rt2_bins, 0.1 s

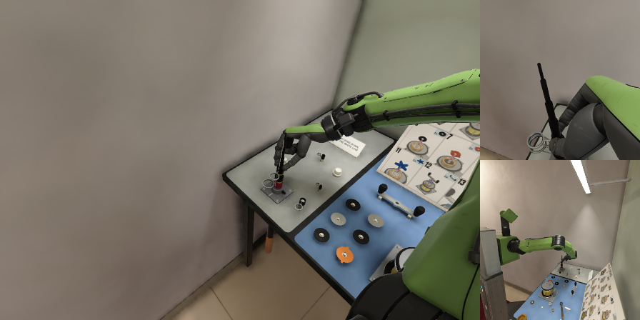R 462 -357 112, -19 62 -76, 96 29 0, 2, tips 14 35 124, 16 59 125, 7 45 63, -11 43 56. Base. Head -27 44. Camera 125 -66 555, 64 -32 -70, -46 -89 -2

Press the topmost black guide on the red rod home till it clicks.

0 128 128 138 128 128 128 255 128 129 128 128 128 128 128 128 128 128 128 128 128 128 128 128 128
